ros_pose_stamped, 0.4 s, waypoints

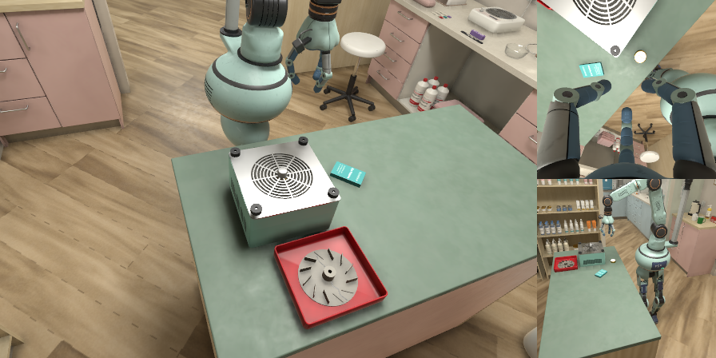R -45 -427 1150, 0 -1 -100, -10 100 -1, 50, tips 0 -33 147, 29 16 147, -28 17 147. Base. Camera -414 -1051 1560, 28 62 -74, 94 -34 7
pose: {position: {x: -0.0450, y: -0.4269, z: 1.1497}, orientation: {x: 0.048, y: -0.999, z: 0.006, w: 0.001}}
gripper: {position: 0.0497}
thumb: {thumb_x: 0.0000, thumb_y: -0.0332, thumb_z: 0.1466}
index: {index_x: 0.0285, index_y: 0.0162, index_z: 0.1468}
middle: {middle_x: -0.0279, middle_y: 0.0167, middle_z: 0.1470}
base: {forward: 0.0000, left: 0.0000, turn_left: 0.000}

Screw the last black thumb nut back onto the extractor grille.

pose: {position: {x: -0.0436, y: -0.4174, z: 1.1521}, orientation: {x: 0.049, y: -0.999, z: 0.001, w: 0.001}}
gripper: {position: 0.0500}
thumb: {thumb_x: 0.0000, thumb_y: -0.0337, thumb_z: 0.1467}
index: {index_x: 0.0284, index_y: 0.0162, index_z: 0.1468}
middle: {middle_x: -0.0287, middle_y: 0.0176, middle_z: 0.1467}
base: {forward: -0.0001, left: 0.0000, turn_left: 0.000}
